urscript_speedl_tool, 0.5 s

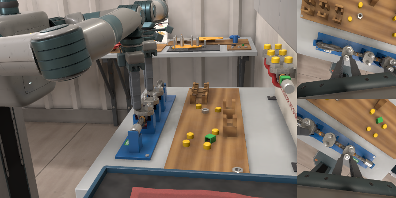R -60 350 985, 0 100 0, 21 0 -98, 23. L -21 350 1171, 0 100 0, 21 0 -98, 23. Camera 447, -2 33 95, 100 6 0

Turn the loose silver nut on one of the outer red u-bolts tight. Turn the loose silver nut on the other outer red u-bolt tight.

speedl(in_tool([0.006, -0.010, 0.001, 0.00, 0.01, 2.03]), a=5) # right
rq_move(255) # right
speedl(in_tool([0.004, -0.008, 0.001, 0.01, -0.01, 2.04]), a=5) # left
rq_move(254) # left
